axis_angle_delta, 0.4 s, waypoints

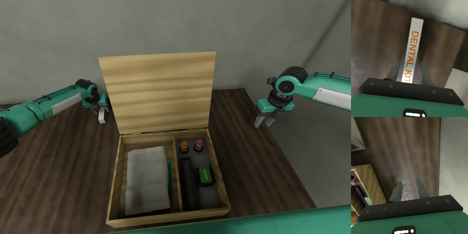R 502 -402 182, 0 0 -100, 1 -100 0, 38. L 792 345 32, 26 5 -96, 14 -99 -1, 52. Base. Head -6 49. Camera 134 -9 686, 65 -6 -75, -10 -100 0

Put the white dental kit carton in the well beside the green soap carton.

right position: 0.0 -0.1 0.0; rotation: -0.80 0.56 -0.21 0.3
left position: 0.0 0.0 0.1; rotation: -0.06 -0.18 -0.98 0.5; gripper: 4.9
base: 0.0 0.0 0.0
